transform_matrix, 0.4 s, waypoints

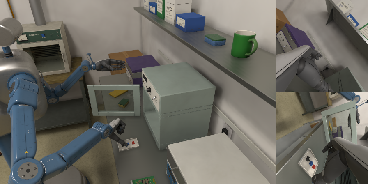R 540 -424 78, 59 -18 -79, 29 96 1, 74, tips 21 2 177, 21 131 178, 9 62 105, -14 58 94, -30 56 84. L 777 86 353, 49 -87 -6, -87 -50 8, 136, tips 21 15 175, 30 -148 177, 6 -149 178, -18 -150 173, -40 -147 146. Camera 132 -1372 1051, 42 74 -52, 86 -51 -4
right matrix: -0.750 0.293 0.593 0.540 0.233 0.956 -0.177 -0.424 -0.619 0.006 -0.785 0.078; gripper: 0.074; thumb: 0.021 0.002 0.177; index: 0.021 0.131 0.178; middle: 0.009 0.062 0.105; ring: -0.014 0.058 0.094; little: -0.030 0.056 0.084
left matrix: 0.099 -0.865 0.492 0.777 -0.011 -0.495 -0.869 0.086 0.995 0.080 -0.058 0.353; gripper: 0.136; thumb: 0.021 0.015 0.175; index: 0.030 -0.148 0.177; middle: 0.006 -0.149 0.178; ring: -0.018 -0.150 0.173; little: -0.040 -0.147 0.146

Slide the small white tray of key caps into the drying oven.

right matrix: -0.676 0.293 0.676 0.552 0.209 0.956 -0.206 -0.428 -0.707 0.002 -0.707 0.014; thumb: 0.021 0.001 0.177; little: -0.030 0.055 0.084
left matrix: 0.098 -0.865 0.492 0.777 -0.010 -0.495 -0.869 0.086 0.995 0.080 -0.057 0.353
